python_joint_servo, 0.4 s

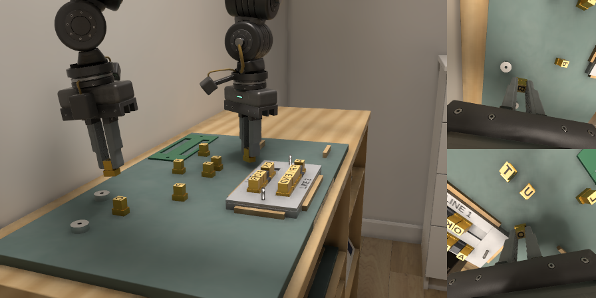R joints 100 7 -117 98 -63 7 -60, 498 -74 53, 0 0 -100, 86 -51 0, 15. L joints 99 8 -122 55 -72 31 52, 634 182 90, -12 -3 -99, -99 -7 12, 15. Torso joints 741. Base. Camera 165 732 307, 42 -86 -28, -90 -43 -3
right.servo_j([1.747, 0.127, -2.043, 1.711, -1.103, 0.115, -1.043])
right.gripper.move(0.015)
left.servo_j([1.729, 0.138, -2.135, 0.956, -1.263, 0.546, 0.899])
left.gripper.move(0.015)
torso.move(0.741)
base.move(0.000, 0.000, 0.000)

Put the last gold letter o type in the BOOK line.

right.servo_j([1.836, 0.064, -2.019, 1.769, -1.099, 0.236, -1.220])
right.gripper.move(0.000)
left.servo_j([1.730, 0.138, -2.136, 0.954, -1.263, 0.547, 0.897])
left.gripper.move(0.000)
